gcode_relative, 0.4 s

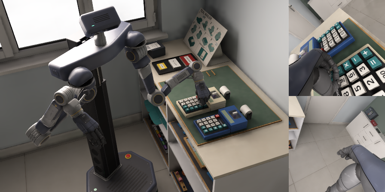R 278 -364 319, 0 0 -100, 100 1 0, 96, tips 15 -12 123, 21 106 124, 4 106 125, -13 107 122, -28 104 102. L 420 371 53, 0 -1 -100, -83 56 -1, 0, tips 16 -41 105, 19 -51 107, 7 -45 64, -10 -43 57, -22 -41 52. Base. Camera 1175 -1051 1406, -50 60 -62, 80 60 -7

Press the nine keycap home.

T1 G91 G1 X-1.0 Y-0.1 Z0.2
T2 G91 G1 X-11.1 Y6.9 Z1.2
T2 M100 (thumb) -0.2 0.0 0.8
T2 M100 (middle) 0.0 -0.2 -1.5
T2 M100 (ring) 0.3 -0.3 -1.3
T2 M100 (little) -0.3 0.0 -1.1
